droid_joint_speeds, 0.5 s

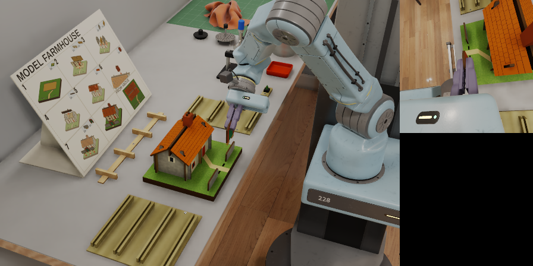R joints 29 39 -77 143 -58 -119 -120, 226 -301 114, 82 0 -58, -1 -100 -1, 3. Torso joints 416. Base. Camera 1222 25 838, -75 -31 -58, -38 93 0

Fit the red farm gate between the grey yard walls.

[-0.21, 0.05, 0.15, -0.01, 0.23, 0.17, 0.03, 1.00, 0.001, 0.000, 0.000, 0.000]
